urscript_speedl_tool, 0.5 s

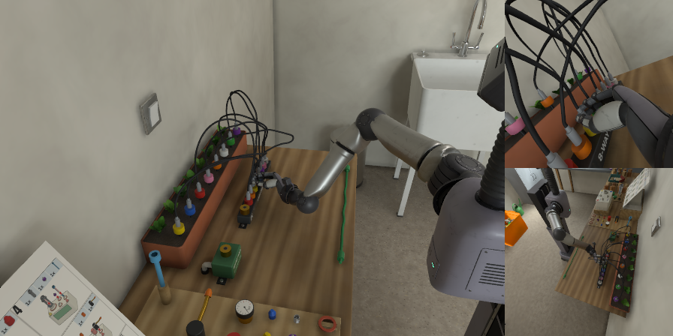R -27 739 1026, -98 12 17, 16 -5 99, 6, tips 16 31 104, 21 49 106, 5 51 106, -9 36 47. Base. Camera 808, -3 56 83, 100 5 0

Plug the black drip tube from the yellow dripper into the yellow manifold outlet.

speedl(in_tool([0.017, 0.005, -0.003, 0.00, 0.00, 0.00]), a=5)
rq_move(255)
set_thumb([0.000, 0.000, 0.000])
set_index([0.000, 0.000, 0.000])
set_middle([0.000, 0.000, 0.000])
set_ring([0.000, 0.000, 0.000])
set_base([0.000, 0.000, 0.000])
